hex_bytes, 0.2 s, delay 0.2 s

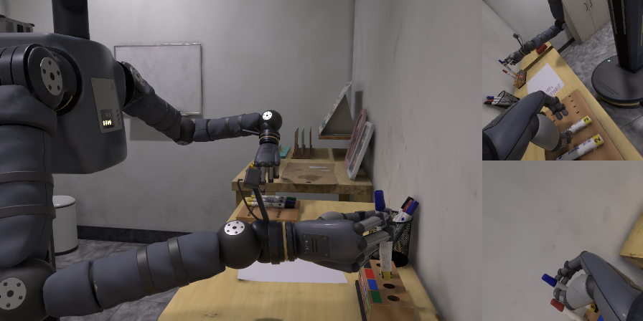R 212 189 598, 85 -9 52, 52 -4 -85, 11, tips 15 31 124, 24 57 126, 6 57 126, -10 43 56, -22 42 51. L 61 282 1185, 0 100 0, 18 0 98, 28, tips 15 -26 124, 24 -69 125, 6 -69 125, -10 -40 66, -22 -39 60. Base. Camera 354, 0 16 99, 100 0 0

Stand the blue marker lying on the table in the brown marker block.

7D58058178027F47F0FFF7FC7F48097F77F47F4800800800800800800800800800800800800800800800B54800800800800800800800800800800800800800800800800800800
